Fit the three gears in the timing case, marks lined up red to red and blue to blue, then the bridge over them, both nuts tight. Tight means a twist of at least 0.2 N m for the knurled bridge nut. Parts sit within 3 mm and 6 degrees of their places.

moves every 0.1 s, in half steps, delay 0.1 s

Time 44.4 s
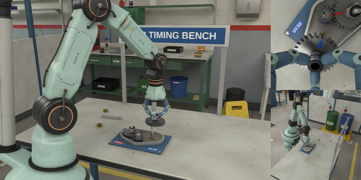C517 R517618516501600499512500599021t500481631i516509631m484508632e461499478

R488516514501472501500
hold
hold
hold
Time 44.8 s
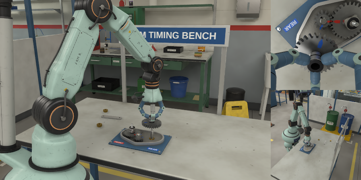C517 R516620518500600500499500600021t500481631i516509631m484508632e462500479

R497504500499500496500
R497512500496502490500
R499514501
R500512500499500499500
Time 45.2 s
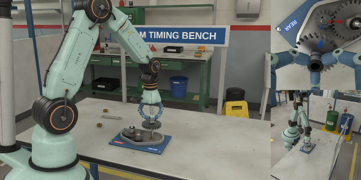C517 R515623518504600498500502600021t500481631i516509631m484508632e462501480

R501514499
R500516500
R500512500
R500510500
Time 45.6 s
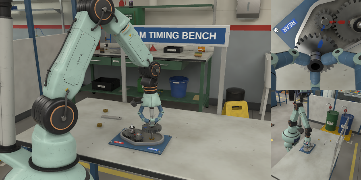C517 R516626518504600498500502600021t500481631i516509631m484508632e464502481

R499510499t500513490i480491486
R499508499
R500512500
R500516500
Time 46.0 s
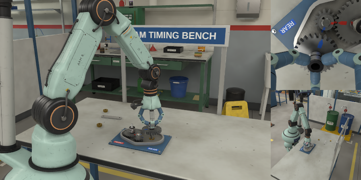C517 R516630518504600498500502600021t500482631i516509631m484508632e466503483

R500518500
R500518500
R500514500
R500510500
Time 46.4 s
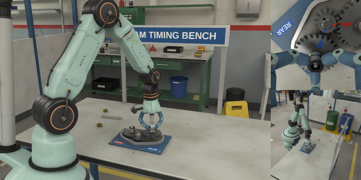C517 R516634518504600498500502600021t500482631i516509631m484508632e468505485

R500508500
R500508500
R500508500
R500506500
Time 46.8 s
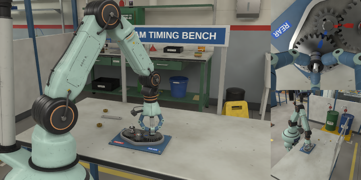C517 R516637518504600498500502600021t500482631i516509631m484508632e469506486

R500502500
R500500500
hold
hold
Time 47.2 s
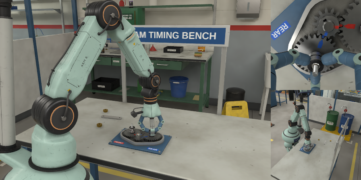C517 R516638518504600498500502600021t500482631i516509631m484508632e470507486

hold
R500500500t500507496i489495494m512495492
Rt500500501i499500500m501500500
Rt500498500i501501500m498501500
Rt500496500i503502500m497502500
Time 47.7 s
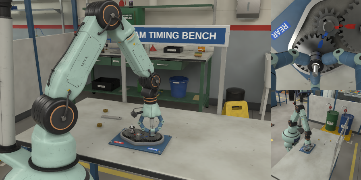C517 R516638518504600498500502600024t500480632i518510632m483509632e470507486

Rt500490500i508505500m491506500
Rt500486502i512507502m487508501
Rt500490502i510506502m490506502
Ri505503501m495503501
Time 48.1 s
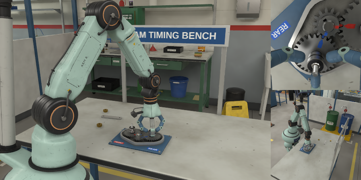C517 R516638518504600498500502600045t500469633i526515633m473515633e470507486

hold
Rm501500500
R500494500
R500486500
R500472500
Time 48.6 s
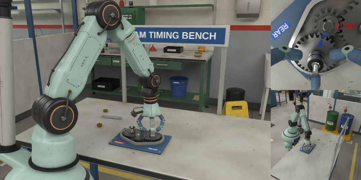C517 R516637518504600498500502600050t500467633i529517633m471516634e469507486

R500456500
R496448504
R490452512
R477462531500504500500
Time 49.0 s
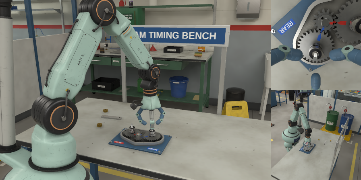C517 R515628519504600498500502600050t500467633i529517633m472516634e465503483

R459472556500508500500
R444480578500508500500
R434486593500508503500
R430492600501510504500
